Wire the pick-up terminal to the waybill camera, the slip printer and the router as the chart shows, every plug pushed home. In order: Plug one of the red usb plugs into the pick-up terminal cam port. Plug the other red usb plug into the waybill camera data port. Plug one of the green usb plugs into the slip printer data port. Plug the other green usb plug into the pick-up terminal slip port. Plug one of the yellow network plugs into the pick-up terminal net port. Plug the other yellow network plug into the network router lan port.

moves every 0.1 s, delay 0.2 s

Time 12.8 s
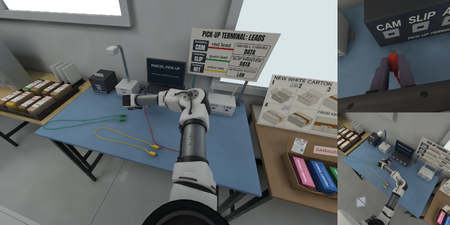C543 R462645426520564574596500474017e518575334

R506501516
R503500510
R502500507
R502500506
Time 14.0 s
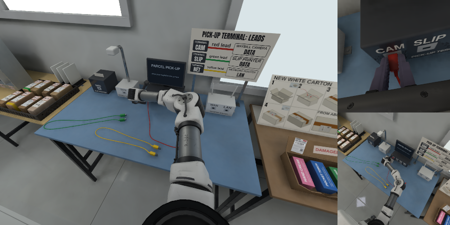C543 R465646436520566573596500473017e515578335

hold
R501500499
hold
hold
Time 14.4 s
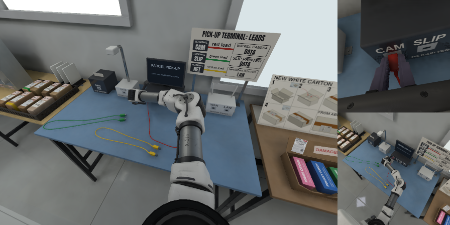C543 R465646435520564574596501474017e516578334

R501500499500500500511
hold
hold
hold
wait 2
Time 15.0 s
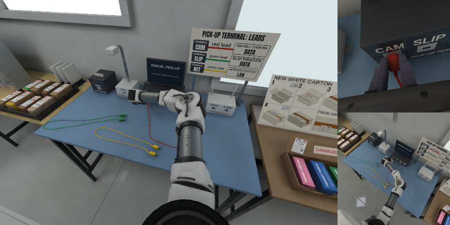C543 R465646435520564574596501474028e516578334

R498494496
R497485489499498500500e508484498
R500479480497494500500
R508478473494489501500
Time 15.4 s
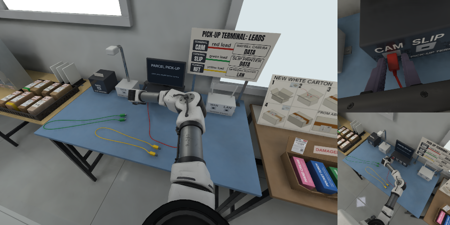C543 R465644434520564574597501474028e517575334

R515482469492485501500
R520488470491483501500
R522494471491483500500
R524498473492483500500
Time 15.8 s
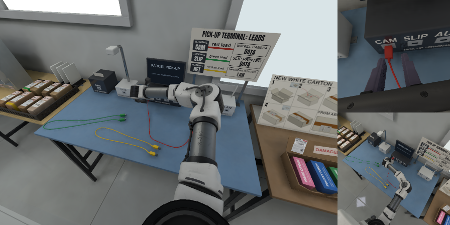C543 R469636422507571570600500491028e535565328

R526500475492482500500
R526501476492482499500e533487477
R526501477493482499500e530489477
R526502477495482499500e529494477
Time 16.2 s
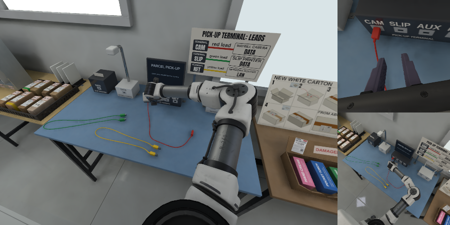C543 R479635411490578561599500516028e551559319

R526502477496482499500
R526503476496482499500
R526503476497481499500
R526502477498481499500
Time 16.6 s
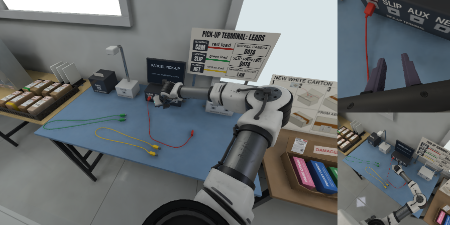C543 R490635401477583551591500541028e563557308

R526502476499481499500
R526502476500481500500
R527502476501481501500
R527502475502481502500
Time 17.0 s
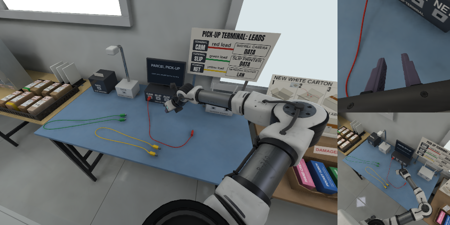C543 R502636390464584540574500567028e575563297

R527503475502481502500
R527504475502482503500
R528506475502482504500
R529508474502482505500
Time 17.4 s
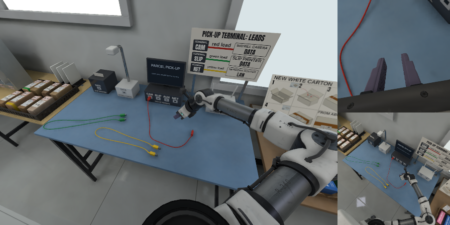C543 R512637380453582532556500583028e585574283

R528511474502482505500
R528515474502482505500
R526518477502483505500
R522519481501486505500
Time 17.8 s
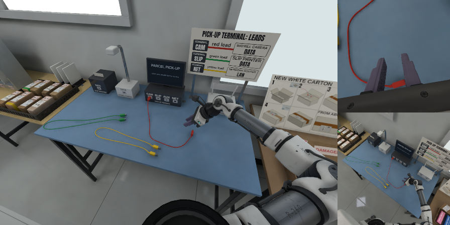C543 R524641369440577521533500594028e589588272

R514514487500491503500
R506507494500496501500
hold
hold
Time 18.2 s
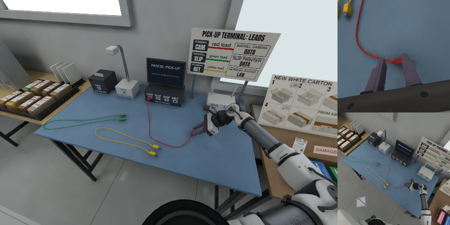C543 R532647362432573511516500599028e589595268

hold
hold
R500499501500495499500
R500499502501490498500
R499499503502485497500
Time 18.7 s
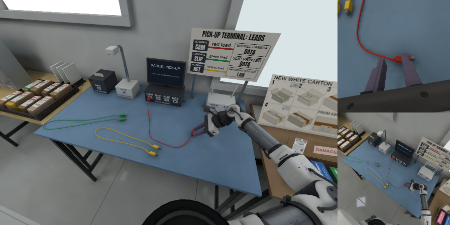C543 R532647362433574508511500599028e589595269

R499499503502482497500
R498499503502481497500
R499499503502481496500
R499499503502481496500
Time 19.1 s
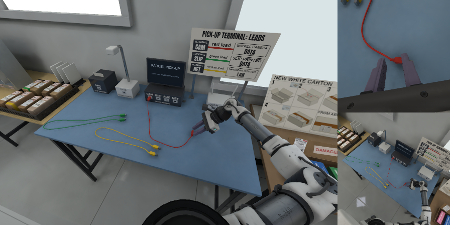C543 R532647364436576493485497599028e586593278

R499499503502481496500
R499499503502481496500
R500499503502481496500
R500500502502481497500
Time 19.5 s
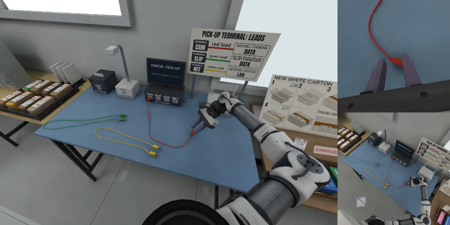C543 R531646365444580478458495591028e581591288

R500500502502481497500
R500500503502481496500
R500499503503481496500
R500500503503481496500
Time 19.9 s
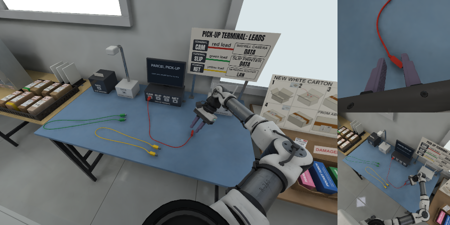C543 R531646366454583468437495578028e576588297

R500500503502481496500
R499501503502481496500
R500501503502481497500
R501502503502481497500
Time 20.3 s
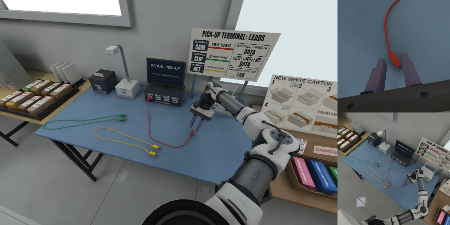C543 R531646367471587460416497554028e571585304

R501503503502482496500
R500504502502484496500
R500503501502488497500
R500502501501493499500
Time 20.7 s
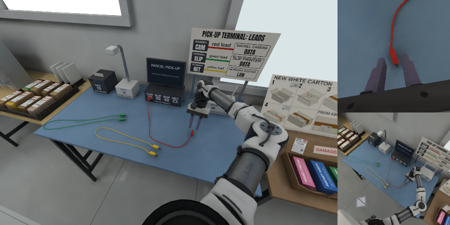C543 R532647368484589457406500533028e567583308

hold
hold
hold
Re499490502
hold
